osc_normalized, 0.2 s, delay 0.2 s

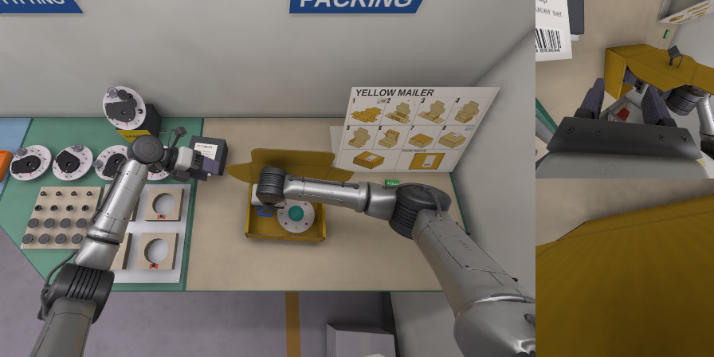R 423 -49 75, 2 8 -100, -26 -96 -8, 44. L 525 99 169, -19 -75 -64, -15 -62 77, 58. Base. Head -11 69. Camera 215 -11 834, 36 -7 -93, -20 -98 0

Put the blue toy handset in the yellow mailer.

[0.015, 0.000, -0.118, 0.000, 0.000, 0.000, 0.18, 0.000, 0.000, 0.000, 0.000, 0.000, 0.000, -0.23, 0.000, 0.000, 0.000, 0.000, 0.000]
